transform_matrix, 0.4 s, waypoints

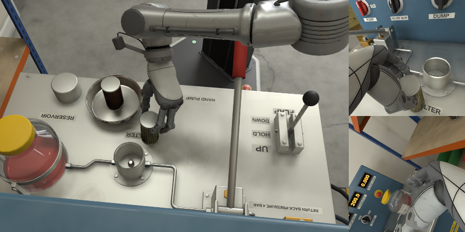R 621 -129 1078, 13 99 -6, 96 -14 -25, 104, tips 9 -10 133, 25 112 135, 7 113 135, -11 113 131. L 588 350 905, 40 0 -92, -9 -100 -3, 35, tips 14 -24 134, 26 -76 135, 7 -75 135, -11 -44 66. Camera 805 689 1612, -33 -38 -86, -77 64 1
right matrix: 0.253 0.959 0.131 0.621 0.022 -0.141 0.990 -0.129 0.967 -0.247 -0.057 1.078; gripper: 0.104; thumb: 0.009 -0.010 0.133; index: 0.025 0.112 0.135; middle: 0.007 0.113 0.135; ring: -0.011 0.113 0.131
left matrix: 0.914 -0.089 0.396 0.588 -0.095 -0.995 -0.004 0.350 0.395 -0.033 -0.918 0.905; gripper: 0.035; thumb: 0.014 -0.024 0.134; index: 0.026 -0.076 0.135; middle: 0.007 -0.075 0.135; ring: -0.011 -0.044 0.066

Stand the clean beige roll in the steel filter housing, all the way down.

right matrix: 0.251 0.959 0.131 0.621 0.022 -0.141 0.990 -0.129 0.968 -0.246 -0.057 1.078
left matrix: 0.902 -0.162 0.400 0.594 -0.162 -0.986 -0.033 0.353 0.400 -0.035 -0.916 0.950; gripper: 0.020; thumb: 0.015 -0.038 0.132; index: 0.025 -0.069 0.134; middle: 0.007 -0.069 0.133; ring: -0.011 -0.046 0.061
